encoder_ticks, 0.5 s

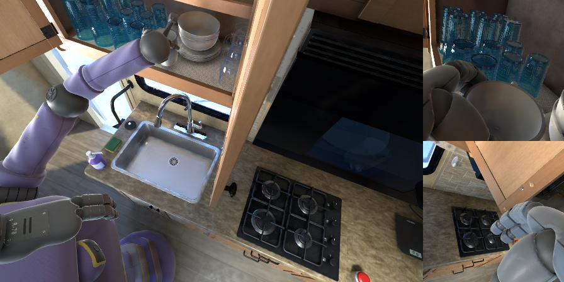R joints 139 0 -67 82 -81 115 -94, 285 47 784, 0 0 -100, 100 0 0, 83, tips 17 -11 104, 26 92 107, 7 92 107. L joints 125 32 -100 45 41 -108 135, 572 527 775, 61 48 -63, 62 -79 1, 79, tips 17 5 105, 26 -90 105, 7 -90 105. Torso joints 606. Camera 454 -79 1165, 26 44 -86, 92 -39 7
3634,2051,1291,2977,1126,3352,975,83,17,-11,104,26,92,107,7,92,107,3465,2410,910,2565,2514,817,3578,79,17,5,105,26,-90,105,7,-90,105,606

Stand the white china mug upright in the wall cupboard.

3634,2052,1292,2978,1127,3352,976,83,17,-11,104,26,92,107,7,92,107,3439,2421,915,2576,2505,826,3603,64,20,-21,106,26,-70,106,7,-75,106,606
